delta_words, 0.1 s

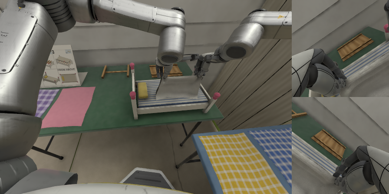R 281 330 451, 5 100 3, -9 -3 100, 0, tips 19 51 131, 27 62 136, 6 57 135, -11 53 131. L 95 329 431, 6 100 4, 8 4 -100, 0, tips 19 -53 131, 24 -64 137, 6 -64 134, -11 -58 131. Base. Head 6 48. Camera 568, 0 75 67, 100 0 0

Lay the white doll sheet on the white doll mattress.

R down 5 away 4 tipaway 0t503525486i494477490m499490495r500500500 L left 1 down 5 away 5t502478487i497525489m500506498 B500500500
